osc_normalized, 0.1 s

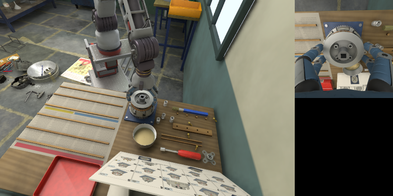R 841 10 111, 3 -2 -100, 58 82 0, 99, tips 18 -59 147, 18 57 147, -18 57 147, -18 -58 147. Camera 1223 -175 626, -56 31 -77, 43 90 5

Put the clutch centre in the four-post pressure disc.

[0.000, 0.000, -0.011, 0.000, 0.000, 0.000, -0.34, 0.000, 0.000, 0.000, 0.000, 0.000, 0.000, 0.000, 0.000, 0.000, 0.000, 0.000, 0.000]
